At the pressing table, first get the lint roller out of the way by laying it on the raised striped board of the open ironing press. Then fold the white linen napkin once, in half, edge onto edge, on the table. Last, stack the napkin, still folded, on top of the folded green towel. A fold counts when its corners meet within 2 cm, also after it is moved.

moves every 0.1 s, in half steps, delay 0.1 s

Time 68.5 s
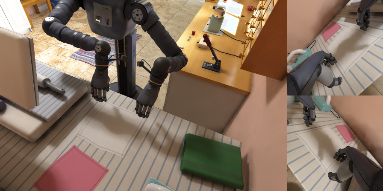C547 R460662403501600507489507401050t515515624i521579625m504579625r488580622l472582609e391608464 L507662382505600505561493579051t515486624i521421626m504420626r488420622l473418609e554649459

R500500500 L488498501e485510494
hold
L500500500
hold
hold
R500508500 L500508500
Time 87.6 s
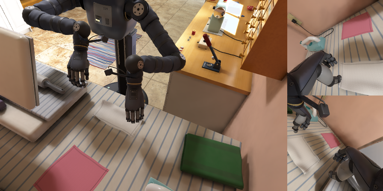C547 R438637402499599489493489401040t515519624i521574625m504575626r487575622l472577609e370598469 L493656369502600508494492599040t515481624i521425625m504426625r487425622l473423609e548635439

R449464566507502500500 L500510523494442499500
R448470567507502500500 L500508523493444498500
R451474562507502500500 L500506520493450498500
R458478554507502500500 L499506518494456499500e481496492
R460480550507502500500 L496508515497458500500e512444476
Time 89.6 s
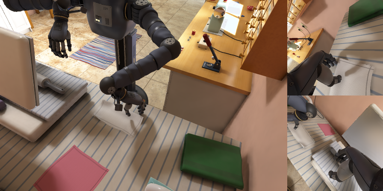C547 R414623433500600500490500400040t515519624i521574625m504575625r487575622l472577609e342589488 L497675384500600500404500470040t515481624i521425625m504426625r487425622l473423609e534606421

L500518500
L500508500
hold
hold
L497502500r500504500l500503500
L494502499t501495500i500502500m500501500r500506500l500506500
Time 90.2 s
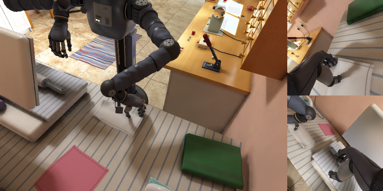C547 R414623434500600500490500400040t515519624i521574625m504575626r487575622l472577609e342589488 L497677384500600500404500471040t515480624i521425625m504426625r487425622l473424609e533607421

L494502499t501490498i500505499m500503499
L493502498t501487498i500507499m500504499
L493502498i500506499m500504499r500502500l500502500
L494500499t500492499i500504500m500503500r500502500l500502500
L494500499t500495499i500504500m500503500r500503500l500503500
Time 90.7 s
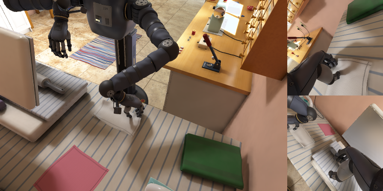C547 R414623433500600500490500400040t515519624i521574625m504575626r487575622l472577609e342589488 L495678383500600500404500471021t516467622i521432624m504430624r487432622l472430609e532607420

L494500499t500496499i500504500m500504500r500504500l500503500
L493500498i500505500r500504500l500504500
L495500496t500497500m500503500r500503500
L496500498t500497500i500504499m500503500r500503500l500503500
L494500499t500497500m500503500l500503500
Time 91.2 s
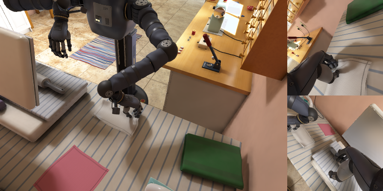C547 R414623433500600500490500400040t515519624i521574625m504575625r487575622l472577609e342589488 L494678383500600500404500471011t516462622i521437624m504435624r487437622l472435609e530608420

L494500499t500497499i500504499m500503500r500503500l500503500
L494500499
L494500499t500498500m500502500r500502500l500502500
L496500498t500498500i500502500r500502500
L499498498m500502500
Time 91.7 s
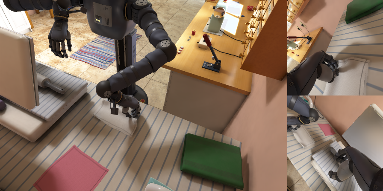C547 R414623433500600500490500400040t515519624i521574625m504575626r487575622l472577609e342589488 L493678382500600500404500471004t516459621i521441624m504438624r487440622l472438609e529608419

L500496500t500498500i500502500r500502500l500502500
L500494500t500498500i500502500m500502500
L500494500t500498500i500502500m500502500r500502500l500502500
Lt500498500i500502500m500502500r500502500l500502500
Lt500498500i500502500m500502500r500502500
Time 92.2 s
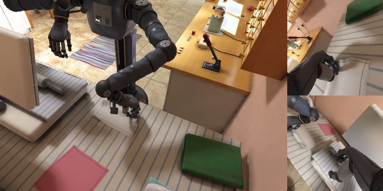C547 R414623433500600500490500400040t515519624i521574625m504575626r487575622l472577609e342589488 L492677382500600500404500471000t516456621i521443624m504441624r487443622l472441609e529607419

Lt500497499i500503499r500502500l500502500
Lm500502499r500502500l501502500
Lt500497499i500504499r500502500
L506498498m500502500
L514498495500502500500l500501500
L523496488500504500500
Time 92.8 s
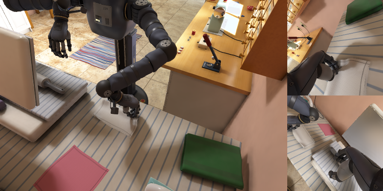C547 R414623433500600500490500400040t515519624i521574625m504575626r487575622l472577609e342589488 L494676382500600500404500471000t516455621i521445624m504444624r487446622l473444609e530607420

L534494482500506500500t500497499m500501500r500501500l500501500
L544492472500510500500
L552494463500514500500t501496499i499503499l500501500
L561494454500518500500
L563494448499520498500t500504503i500501501m500503501r500506500l500506500e522486509
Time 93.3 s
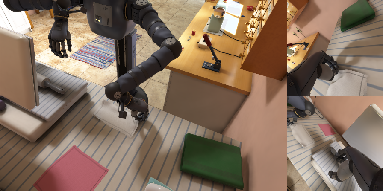C547 R414623433500600500490500400040t515519624i521574625m504575626r487575622l472577609e342589488 L506675373500600500402500482000t515454621i521444624m504445624r487447622l473445610e536605422

L562494443498522497500e514486505
L560494440496522498500t500503503i500503501m500503501e515490506
L556494438495522496500t500499501i500504500m500503500r500498499l500498499e508494504
L551492442495520496500t500499500i500501500m500501500
L528494464t501493497i500504498m500502499r500497500l500497500
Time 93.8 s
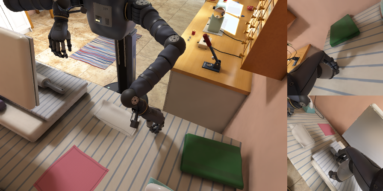C547 R414623433500600499490500400040t515519624i521574625m504575625r487575622l472577609e342588488 L522673357502600497400502502000t515458625i521447626m504449625r487450621l472448609e539603423

L510500490497502500500t501488496i499506498m500503499
hold
L498500501t500497499i500503499m500501499
L500500500i500503499m500501499
L495496506t500503500i500498500m500496500r500495501l499496501
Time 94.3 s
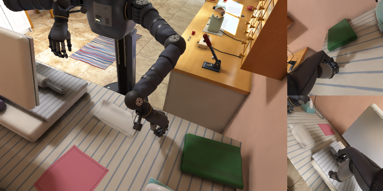C547 R414623433500600500490500400040t515519624i521574625m504575626r487575622l472577609e342588488 L524673355502600496400502503000t515456624i521447626m504450625r487449622l472447609e539603423

L485490514501498502500t500515501i500487501m500487501r500484501l498486501
L470480527504494502500t500525501i500481501m499475502r500479501l500477500
L459472538504490502500t500524500i500479499m500482500r500479499l499480500
L449472546504488502500m500485499r500488499l501487499
L446478548504488502500i500493499r500493499l501494499
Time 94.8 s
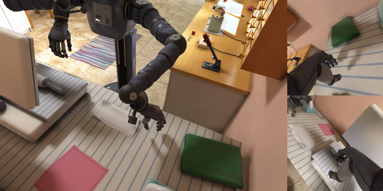C547 R414623433500600500490500400040t515519624i521574625m504575626r487575622l472577609e342588488 L517668362501600498400501498038t515480625i521427626m503428626r487426622l471424610e539602423

L443488550503486500500i500498500
L441496552501486502500e484498492
L440502553501484502500e476498488
L440504553500484500500e473494488
L441506552502486499500e469482486
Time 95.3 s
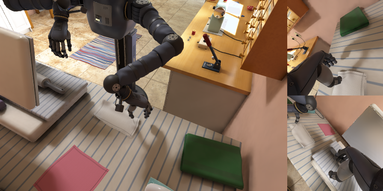C547 R414623433500600500490500400040t515519624i521574625m504575626r487575622l472577609e342588488 L501666376500600500401500484046t515484624i521423625m504422625r487422622l472421609e536601422

L443506548501486502500e466478485
L456504538501488502500e473480488
L472502526501492502500e482488493
L488502514e492498496
L495500504e496500498
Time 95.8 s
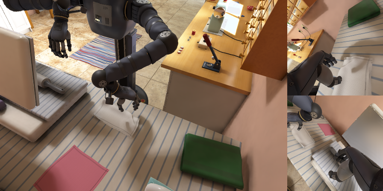C547 R414623433500600500490500400040t515519624i521574625m504575626r487575622l472577609e342588488 L489668386500600500403500474046t515484624i521423625m504422625r487422622l472421609e529597419

L500500500500500500500e499500498
Le499500498
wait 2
L500512500t500499500i500501500m500501500r500501500l500501500e495496496
Re500500500 L500526500e489492496
L502536499e486502495
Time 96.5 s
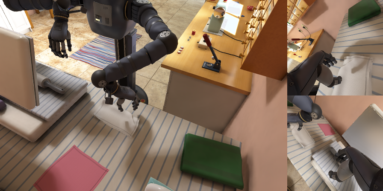C547 R414623433500600500490500400040t515519624i521574625m504575626r487575622l472577609e342588488 L489669386500600500403500474046t515484624i521423625m504423625r487422622l472421609e528597418

L503540500
L501532502
L500520500t500497500i500503500m500503500r500503500l500502500
L497510500t501496500i500502500m500501500
L496502501t500497500i500503500m500502500r500503500l500503500
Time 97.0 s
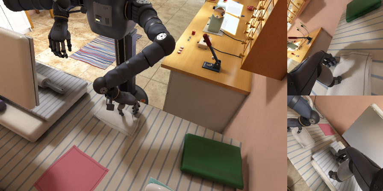C547 R414623433500600500490500400040t515519624i521574625m504575626r487575622l472577609e342588488 L489677386500600500403500474044t515483624i521424625m504424625r487423622l472422609e526599418

L494502499i500501500m501500500r500505500l500505500
L494502499t500494499i500503499m500502500r500505500l500505500
L494502499t501490498i500505499m500503499l500504500
L494502499t501493499m500503500r500502500
L494500499t501491499i500505500m500503500r500502500l500502500
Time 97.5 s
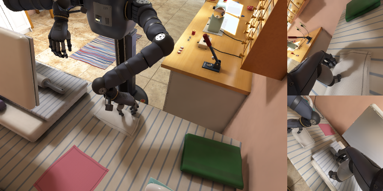C547 R414623433500600500490500400040t515519624i521574625m504575626r487575622l472577609e342588488 L488678386500600500403500474031t515474623i521430624m504427624r487430622l472428609e524599417

L494500499t500493499i500505500m500503500r500502500l500502500
L494500499t500493499i500505500m500504500r500503500l501503500
L494500499t500495499i500505499m500504500r500504500l501504500
L493500498t500496499i500505499m500504500r500504500l500504500
L493500498t500496499m500503499r500504500l500504500
